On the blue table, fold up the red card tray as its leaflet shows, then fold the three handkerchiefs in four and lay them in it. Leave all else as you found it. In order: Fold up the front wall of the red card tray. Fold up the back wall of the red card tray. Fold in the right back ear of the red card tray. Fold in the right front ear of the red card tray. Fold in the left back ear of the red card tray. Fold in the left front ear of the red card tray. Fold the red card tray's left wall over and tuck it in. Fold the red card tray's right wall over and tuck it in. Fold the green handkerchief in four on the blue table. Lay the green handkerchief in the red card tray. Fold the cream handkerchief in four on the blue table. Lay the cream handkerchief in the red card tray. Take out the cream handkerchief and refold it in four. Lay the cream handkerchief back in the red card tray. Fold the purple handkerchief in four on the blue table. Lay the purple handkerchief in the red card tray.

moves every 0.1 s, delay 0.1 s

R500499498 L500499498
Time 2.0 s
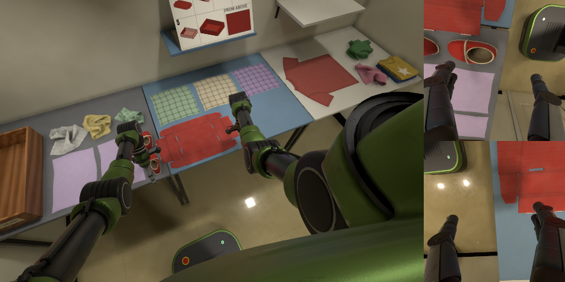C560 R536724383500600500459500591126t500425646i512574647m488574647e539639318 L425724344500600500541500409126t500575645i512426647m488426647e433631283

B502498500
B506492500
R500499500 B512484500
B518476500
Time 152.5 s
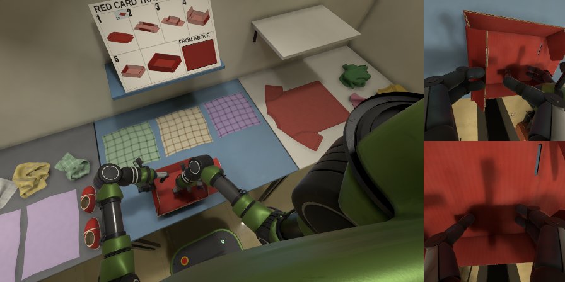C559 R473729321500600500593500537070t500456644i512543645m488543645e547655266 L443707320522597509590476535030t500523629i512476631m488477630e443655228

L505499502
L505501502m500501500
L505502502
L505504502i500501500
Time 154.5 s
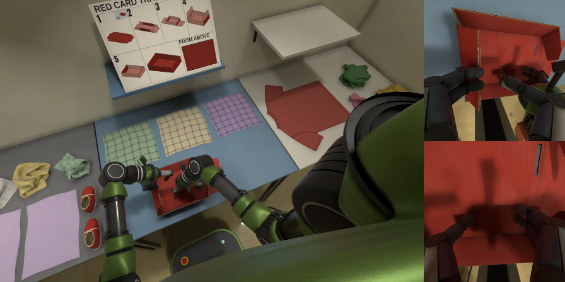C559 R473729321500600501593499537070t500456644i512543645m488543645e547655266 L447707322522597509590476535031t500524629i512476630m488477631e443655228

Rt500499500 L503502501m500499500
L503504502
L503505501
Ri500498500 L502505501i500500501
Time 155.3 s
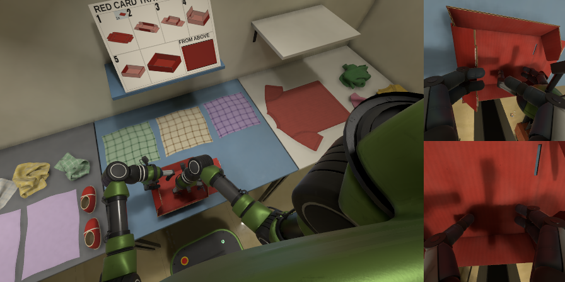C559 R473729321501600501593499537070t500456644i512543645m488543645e547655266 L448708322522597509590476535030t500524629i512478630m488478630e443655228

Li500499502
Li500498502m500497502
L500503500
L500504500
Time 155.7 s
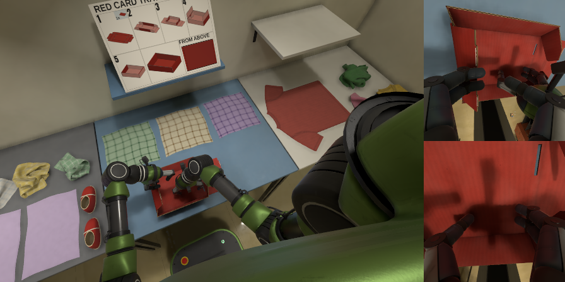C559 R473729321501600501593499537070t500456644i512543645m488543645e547655266 L448708322522597509590476535029t500524629i512478630m488478630e443655228

L500505500
Rt500500501 L500507500i500497502m500497502
L500508500m500496502
L500508500i500496502
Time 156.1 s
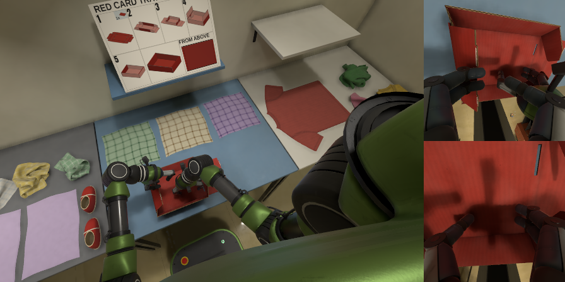C559 R473729321500600500593499537070t500456644i512543645m488543645e547655266 L448709322522597509590476535029t500524629i512478631m488478630e443655228

L500508500
L500509500i500496501
Rm500502501 L501509500i500496501m500496501
L501509501
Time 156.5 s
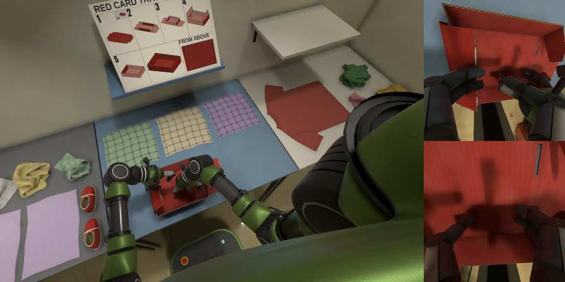C559 R473729321500600500593500537070t500456644i512543645m488543645e547655266 L448711322522597509591476535031t500524629i512477631m488476631e443655229

L501508501
L501507500
L500505500m500498501
Li500498500
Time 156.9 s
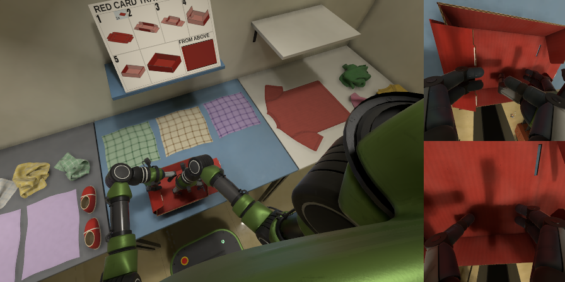C559 R473729321500600500593500537070t500456645i512543645m488543645e547655266 L449713323522597509590476535032t500524629i512476631m488475631e443655229

hold
Rt500499500 Lm500499501
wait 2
L500503500i500499501
L500505500
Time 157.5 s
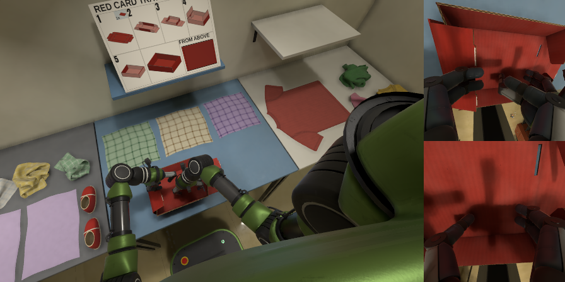C559 R473729321500600500593500537070t500456644i512543645m488543645e547655266 L449713323522597509590476535031t500524629i512476630m488476631e443655229

Ri500499501m500503501 L500507500
L499508500
L499509500m500498501
L499510500
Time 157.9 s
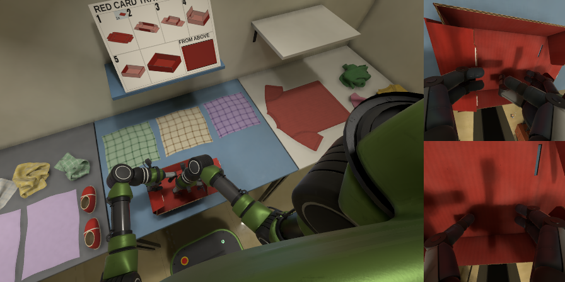C559 R473729321500600501593500537070t500456644i512543645m488543645e547655266 L449715323522597509591476535031t500524629i512477630m488477631e443655229

L500511500
L500511500
L500511500
L499510500
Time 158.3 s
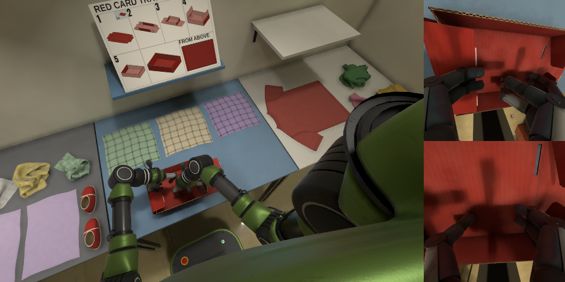C559 R473729321500600501593500537070t500456644i512543645m488543645e547655266 L449718323522597509590476535030t500524629i512477630m488477630e442655230

L499509500
L499507500
hold
Rt500500499i500499500
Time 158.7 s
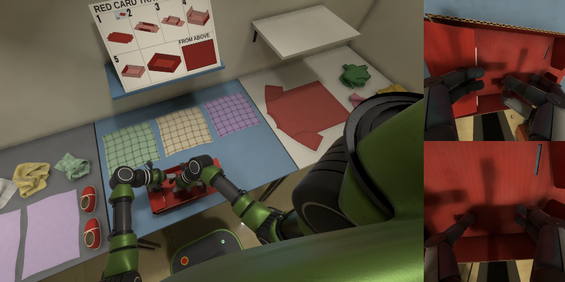C559 R473729321500600501593500537070t500456644i512543645m488543645e547655266 L449720323522597509591477535030t500524629i512477630m488477630e442655230

R501508499 Lm500497501
hold
Lm500497502
Rt500500501
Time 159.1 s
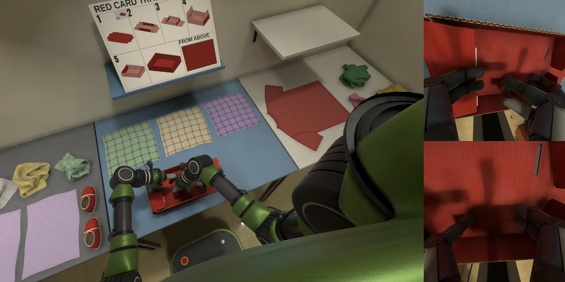C559 R473729321501600501593499537070t500456643i512543645m488543645e547655266 L449720323522597509591477536030t500524629i512477630m488477631e442655230

L500499499i500497502
L501494498
Rt500499501 L500489498i500498501m500497501
L498485498
Ri500498501 L495483497
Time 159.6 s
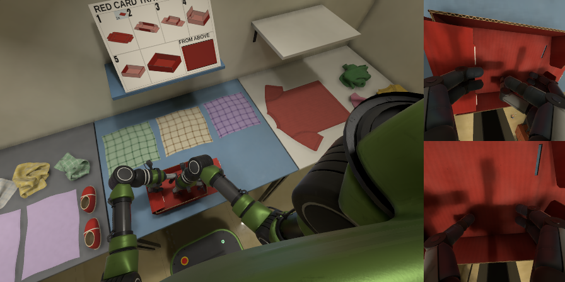C559 R473729320500600500593500537070t500456644i512543645m488543645e547655266 L449716322522597509590476535032t500524629i512475632m488475632e443655229

L492482496m500499500
L487484494i500501499
L483485492m500500499
Rm500502501 L478487490500500499500i500502499m500501499
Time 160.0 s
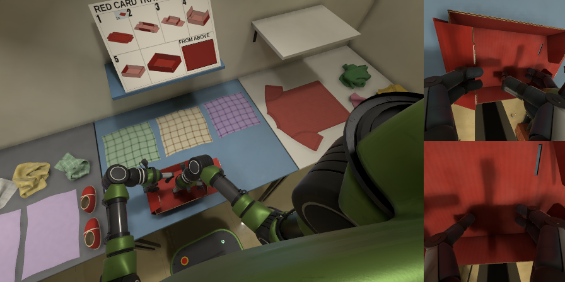C559 R473729321500600500593500537070t500456644i512543645m488543645e547655266 L445710320522597509590476535032t500524629i512475631m488475631e443655227

L474488489501500498500
L470490487501500497500m500501500
L468491485501500496500m500501500
L466493484502500495500m500501500
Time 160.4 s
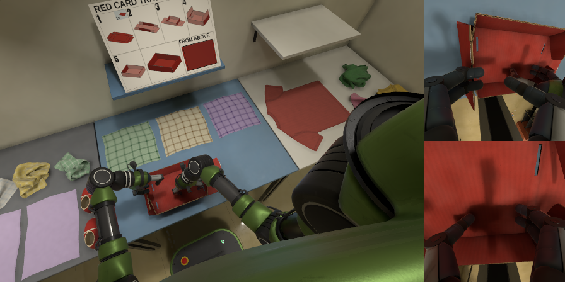C559 R473729321500600501593500537070t500456644i512543645m488543645e547655266 L435706316526596510589472535031t500524629i512476631m488476631e443655227

L465495484502500494500
L465497483502500494500
Rt500498500m500501501 L465499483502500493500
L468501485502500493500
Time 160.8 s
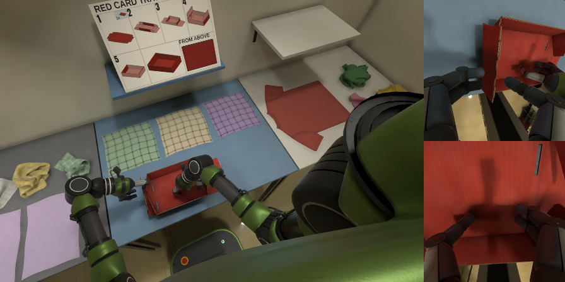C559 R473729321500600501593500537070t500456644i512543645m488543645e547655266 L425705311532594513587465534031t500524629i512476631m488476631e442655227

L472502487502500493500
L483502491502500495500
Ri500498500 L492502496
Rt500498501 L498501499
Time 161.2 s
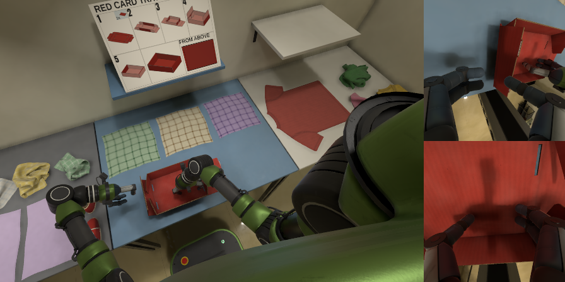C559 R473729321501600501593499537070t500456644i512543645m488543645e548655266 L416705306540590516584457533031t500524629i512476631m488476631e439654229

hold
hold
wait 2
L500501501
hold
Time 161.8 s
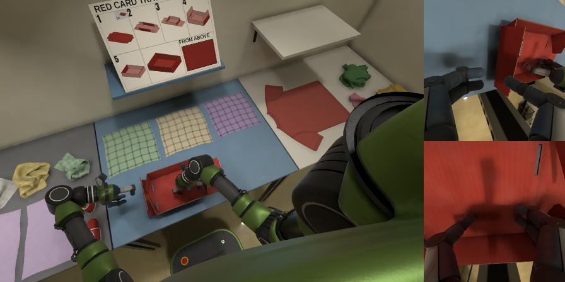C559 R473729321500600500593500537070t500456644i512543645m488543645e547655266 L416706306540590516584457533031t500524629i512476631m488476631e438654230

R502507499
Ri500497500
Ri500497501
Rt500498500
Lt500505500i500496500m500496500
Rt500498500 L501503501t500507500i500494500m500494500
